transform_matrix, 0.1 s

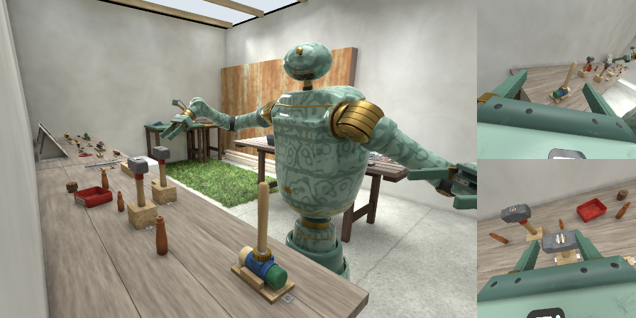R 567 -342 297, 77 24 -59, 29 -96 -1, 70. L 205 526 300, 90 -44 -7, -43 -90 6, 110. Base. Camera 697 770 452, -38 -89 -23, -92 39 0
right matrix: 0.569 0.295 0.767 0.567 0.167 -0.956 0.243 -0.342 0.805 -0.010 -0.593 0.297; gripper: 0.070
left matrix: 0.091 -0.434 0.896 0.205 0.026 -0.899 -0.438 0.526 0.996 0.063 -0.070 0.300; gripper: 0.110
base: 0.000 0.000 0.000

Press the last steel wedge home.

right matrix: 0.575 0.294 0.763 0.532 0.169 -0.956 0.241 -0.352 0.800 -0.009 -0.599 0.321
left matrix: 0.090 -0.434 0.897 0.205 0.028 -0.899 -0.437 0.528 0.996 0.065 -0.069 0.298
